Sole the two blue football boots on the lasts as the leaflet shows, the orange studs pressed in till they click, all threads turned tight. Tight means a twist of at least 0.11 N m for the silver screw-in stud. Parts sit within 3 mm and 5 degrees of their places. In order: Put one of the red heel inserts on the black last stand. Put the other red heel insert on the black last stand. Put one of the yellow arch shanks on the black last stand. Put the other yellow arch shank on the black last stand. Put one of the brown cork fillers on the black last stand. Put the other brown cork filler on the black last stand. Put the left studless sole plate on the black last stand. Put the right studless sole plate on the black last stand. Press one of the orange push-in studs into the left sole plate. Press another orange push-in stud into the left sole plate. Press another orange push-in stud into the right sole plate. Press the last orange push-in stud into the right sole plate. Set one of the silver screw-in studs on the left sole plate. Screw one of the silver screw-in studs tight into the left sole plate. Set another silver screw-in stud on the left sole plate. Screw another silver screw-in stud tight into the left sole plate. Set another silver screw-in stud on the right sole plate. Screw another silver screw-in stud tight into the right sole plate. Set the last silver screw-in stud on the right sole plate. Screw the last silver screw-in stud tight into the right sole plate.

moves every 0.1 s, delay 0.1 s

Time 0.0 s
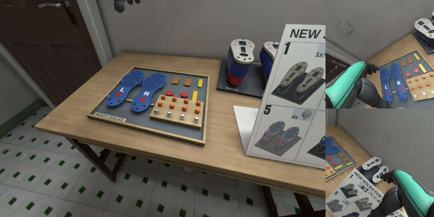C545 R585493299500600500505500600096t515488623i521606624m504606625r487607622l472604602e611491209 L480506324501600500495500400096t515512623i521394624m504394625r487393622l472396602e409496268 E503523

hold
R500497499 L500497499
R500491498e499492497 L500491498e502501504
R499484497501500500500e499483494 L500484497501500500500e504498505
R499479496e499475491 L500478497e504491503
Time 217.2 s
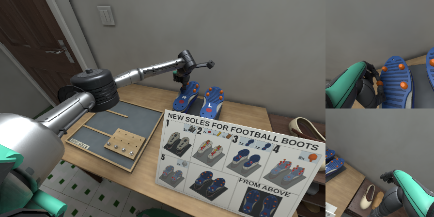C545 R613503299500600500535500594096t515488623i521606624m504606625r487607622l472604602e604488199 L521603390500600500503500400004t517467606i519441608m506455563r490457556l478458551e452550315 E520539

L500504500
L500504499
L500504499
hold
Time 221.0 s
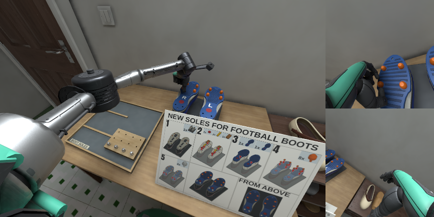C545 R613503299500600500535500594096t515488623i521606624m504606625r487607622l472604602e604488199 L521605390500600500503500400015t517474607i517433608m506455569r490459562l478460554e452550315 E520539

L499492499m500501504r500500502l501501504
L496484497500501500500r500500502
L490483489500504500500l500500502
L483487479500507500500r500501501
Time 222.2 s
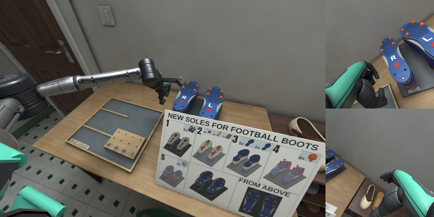C545 R613503299499600500535500594096t515488623i521606624m504606625r487607622l472604602e604488199 L494597357500600501464501407015t517474607i517433608m506456574r490460566l478461560e407546305 E520539

L469504460499514500500
L470510462499513500500
L471518463499513500500
L471524463499513500500
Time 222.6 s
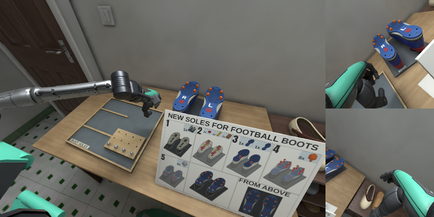C545 R613503299500600500535500594096t515488623i521606624m504606625r487607622l472604602e604488199 L481600341500600502446501416015t517474607i517433608m506456574r490460566l478461560e390543291 E520539

L471526463499513500500
L471526464499512500500
L471527464499512500500
L472527464499512500500
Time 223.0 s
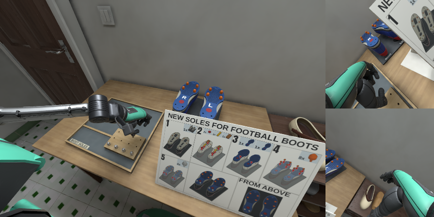C545 R613503299500600500535500594096t515488623i521606624m504606625r487607622l472604602e604488199 L469611325500600501432501427015t517474607i517433608m506456574r490460566l478461560e378539275 E520539

L474527468499512500500
L479526473499510500500
L487525483499506500500
L494521493
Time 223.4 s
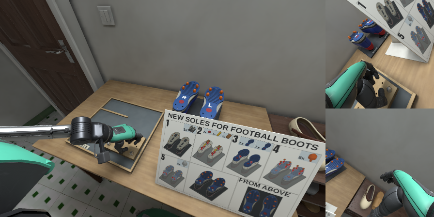C545 R613503299500600500535500594096t515488623i521606624m504606625r487607622l472604602e604488199 L458623312500600501421500439015t517474607i517433608m506456574r490460566l478461560e374533264 E520539

L498513498
hold
hold
hold
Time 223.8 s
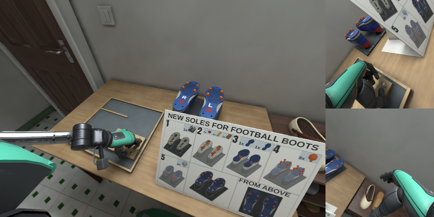C545 R613503299500600500535500594096t515488623i521606624m504606625r487607622l472604602e604488199 L458628311500600500420500440015t517474607i517433608m506456574r490460566l478461560e374534265 E520539

hold
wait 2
L501499501
hold
L500500500
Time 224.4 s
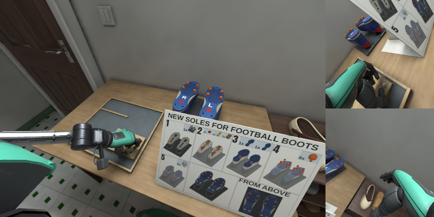C545 R613503299500600500535500594096t515488623i521606624m504606625r487607622l472604602e604488199 L458628311500600500420500439015t517474607i517433608m506456574r490460566l478461560e374534265 E520539

hold
L500501500
L500508500
L499516500
L499516500
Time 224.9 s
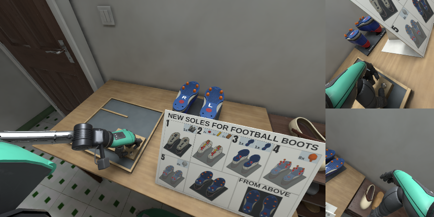C545 R613503299500600500535500594096t515488623i521606624m504606625r487607622l472604602e604488199 L458629312500600500420500439015t517474607i517433608m506456574r490460566l478461560e374535266 E520539

L500511500
L500505500
hold
hold
